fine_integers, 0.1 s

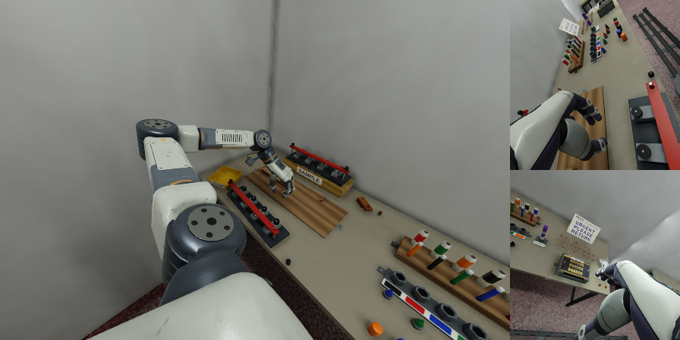R 336 -498 434, 0 0 -100, 100 0 0, 96, tips 15 -12 123, 21 106 124, 4 106 125, -13 107 122, -28 104 102. L 375 502 133, 0 0 -100, -61 79 0, 28, tips 15 -25 125, 24 -68 126, 7 -68 125, -10 -40 66, -22 -40 59. Base. Head 67 36. Camera 85 81 608, 32 74 -59, 92 -40 0
33554,-49834,43400,22208,22219,-4,9600,1493,-1203,12306,2112,10564,12424,394,10633,12533,-1255,10668,12163,-2814,10436,10223,37464,50216,13267,-10163,29705,46,2818,1529,-2496,12496,2372,-6804,12561,667,-6823,12506,-992,-4016,6587,-2168,-3955,5939,0,0,0,11642,6304

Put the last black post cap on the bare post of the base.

33560,-49855,43341,22210,22221,8,9600,1492,-1200,12307,2112,10562,12425,393,10631,12533,-1256,10666,12164,-2815,10434,10224,36159,44962,12506,-8664,30220,5,2817,1556,-2443,12480,2369,-6777,12559,665,-6829,12503,-993,-4019,6589,-2146,-3956,5952,6,-4,1,11631,6304
